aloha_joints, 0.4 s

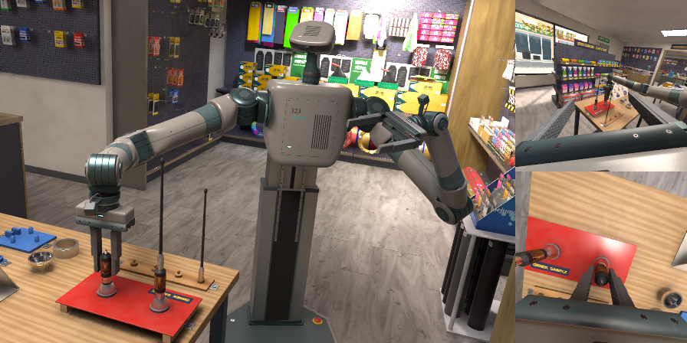R joints 58 56 -45 68 -112 100 20, 639 -595 102, -1 0 -100, -29 -96 0, 35. L joints 40 35 -8 142 -96 66 25, 479 75 443, 37 -92 -12, -87 -39 30, 128. Torso joints 770. Base. Camera 1640 -367 695, -95 12 -30, 10 99 8
[0.705, 0.604, -0.134, 2.482, -1.683, 1.157, 0.440, 1.00, 1.020, 0.983, -0.786, 1.191, -1.963, 1.739, 0.348, 0.27, 0.770, 0.000, 0.000, 0.000]

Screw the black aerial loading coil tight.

[0.705, 0.605, -0.134, 2.482, -1.683, 1.157, 0.440, 1.00, 1.069, 1.008, -0.889, 1.191, -1.905, 1.698, -0.670, 0.27, 0.770, 0.000, 0.000, 0.000]
